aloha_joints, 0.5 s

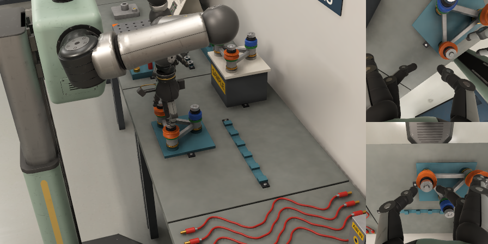R joints 103 13 -109 133 -70 -2 114, 316 -39 134, 0 0 -100, -7 100 0, 38, tips 0 -30 144, 23 94 136, 0 27 146, -23 89 139. L joints 118 35 -123 139 -63 3 -130, 355 162 170, 1 0 -100, -75 -67 0, 43, tips 0 31 145, 23 -102 129, 0 -29 146, -23 -101 131. Torso joints 805. Base. Camera 45 -1434 1067, 18 81 -56, 96 -26 -6
[2.066, 0.619, -2.141, 2.434, -1.100, 0.058, -2.269, 0.34, 0.000, 0.031, 0.145, 0.023, -0.102, 0.129, 0.000, -0.029, 0.146, -0.023, -0.101, 0.131, 1.789, 0.230, -1.909, 2.320, -1.215, -0.043, 1.982, 0.31, 0.000, -0.030, 0.144, 0.023, 0.094, 0.136, 0.000, 0.027, 0.146, -0.023, 0.089, 0.139, 0.805, 0.000, 0.000, 0.000]

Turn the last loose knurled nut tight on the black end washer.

[2.068, 0.619, -2.139, 2.433, -1.101, 0.061, -2.269, 0.34, 0.000, 0.031, 0.145, 0.023, -0.102, 0.130, 0.000, -0.029, 0.146, -0.023, -0.103, 0.129, 2.024, 0.446, -1.861, 2.447, -1.201, 0.186, 1.904, 0.64, 0.000, -0.052, 0.144, 0.023, 0.102, 0.129, 0.000, 0.049, 0.146, -0.023, 0.103, 0.129, 0.804, 0.000, 0.000, 0.000]
